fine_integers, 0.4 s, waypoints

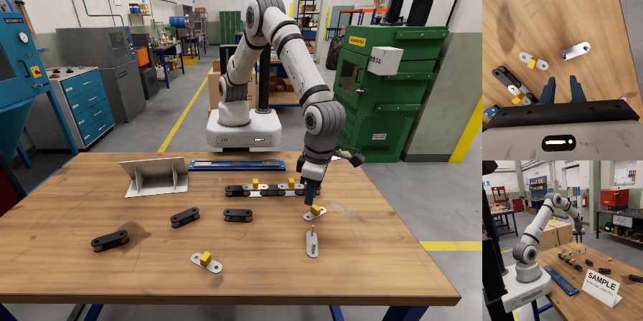R 637 218 134, -1 0 -100, 89 -46 -1, 26. Base. Camera 1141 33 551, -86 0 -51, 0 100 -1
63711,21760,13412,-26807,-16336,104,2633,0,0,0

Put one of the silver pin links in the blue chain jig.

65720,23751,10412,-24470,-19676,129,3200,65,0,0
